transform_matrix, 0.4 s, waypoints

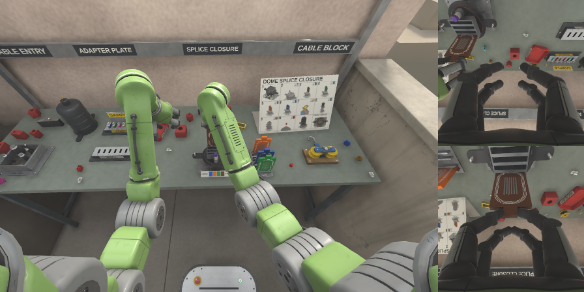R 658 16 1053, 50 0 -86, -2 100 0, 19, tips 18 -18 146, 18 17 146, -18 6 145, -18 -5 146. L 584 189 1132, 50 0 -87, 0 100 0, 29, tips 18 23 147, 18 -22 146, -18 -22 146, -18 22 146. Base. Head 0 52. Camera 109 1 1601, 61 0 -79, 0 -100 0
right matrix: -0.865 -0.015 0.502 0.658 -0.015 1.000 0.004 0.016 -0.502 -0.004 -0.865 1.053; gripper: 0.019; thumb: 0.018 -0.018 0.146; index: 0.018 0.017 0.146; middle: -0.018 0.006 0.145; ring: -0.018 -0.005 0.146
left matrix: -0.867 -0.002 0.498 0.584 -0.001 1.000 0.003 0.189 -0.498 0.002 -0.867 1.132; gripper: 0.029; thumb: 0.018 0.023 0.147; index: 0.018 -0.022 0.146; middle: -0.018 -0.022 0.146; ring: -0.018 0.022 0.146
base: 0.000 0.000 0.000
head: -0.001 0.909

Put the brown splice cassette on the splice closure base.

right matrix: -0.865 -0.016 0.502 0.657 -0.016 1.000 0.004 0.016 -0.502 -0.004 -0.865 1.043; gripper: 0.003; thumb: 0.018 -0.007 0.142; index: 0.018 0.001 0.140; middle: -0.018 -0.009 0.138; ring: -0.018 0.010 0.138
left matrix: -0.867 -0.002 0.498 0.584 0.000 1.000 0.004 0.189 -0.498 0.003 -0.867 1.132; index: 0.018 -0.023 0.147; middle: -0.018 -0.022 0.147; ring: -0.018 0.022 0.147
